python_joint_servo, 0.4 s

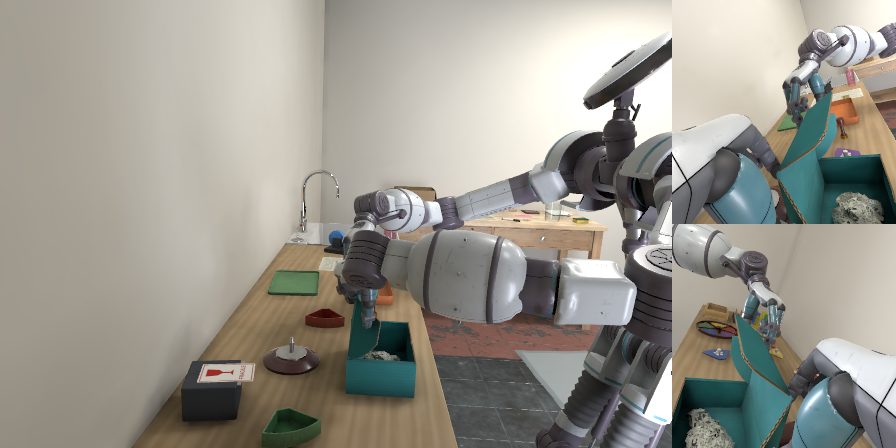R joints 69 42 -57 101 86 -48 -7, 702 -18 206, -2 39 -92, 58 76 31, 39, tips 21 17 153, 22 99 155, 8 55 93. L joints 80 53 -69 83 126 -60 -50, 728 205 208, -13 -37 -92, -38 87 -30, 39, tips 21 -17 154, 21 -98 154, 9 -55 93. Torso joints 539. Base. Camera 829 1202 598, -5 -98 -20, -100 4 3
right.servo_j([1.200, 0.736, -0.996, 1.764, 1.506, -0.841, -0.117])
right.gripper.move(0.039)
right.move_thumb(0.021, 0.017, 0.153)
right.move_index(0.022, 0.099, 0.155)
right.move_middle(0.008, 0.055, 0.093)
left.servo_j([1.399, 0.918, -1.202, 1.450, 2.203, -1.055, -0.868])
left.gripper.move(0.039)
left.move_thumb(0.021, -0.017, 0.154)
left.move_index(0.021, -0.098, 0.154)
left.move_middle(0.009, -0.055, 0.093)
torso.move(0.539)
base.move(0.000, 0.000, 0.000)

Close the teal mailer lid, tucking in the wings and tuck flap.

right.servo_j([1.204, 0.722, -0.998, 1.753, 1.499, -0.841, -0.114])
right.move_thumb(0.021, 0.017, 0.152)
right.move_middle(0.008, 0.054, 0.093)
left.servo_j([1.398, 0.900, -1.204, 1.449, 2.190, -1.041, -0.854])
left.move_thumb(0.022, -0.017, 0.154)
